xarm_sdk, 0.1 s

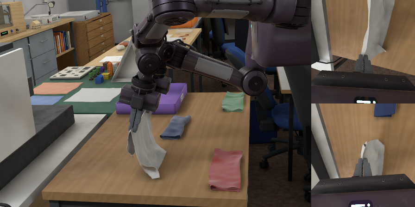R 484 -86 162, 29 -3 -96, -95 9 -30, 2. L 502 95 162, 29 -3 -96, -95 9 -29, 2. Base. Camera 275 1360 618, 12 -95 -29, -99 -10 -7
right.set_servo_cartesian([484.2, -86.2, 161.8, -162.8, -0.1, -95.4])
right.set_gripper_position(17)
left.set_servo_cartesian([501.8, 95.1, 161.7, -163.3, -0.2, -95.2])
left.set_gripper_position(17)
base.move(0.0, 0.0, 0.0)

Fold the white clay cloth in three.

right.set_servo_cartesian([502.7, -87.9, 149.2, -164.4, 0.2, -95.4])
right.set_gripper_position(31)
left.set_servo_cartesian([520.2, 93.5, 147.9, -164.4, -0.4, -95.2])
left.set_gripper_position(28)
base.move(0.0, -0.2, 0.0)
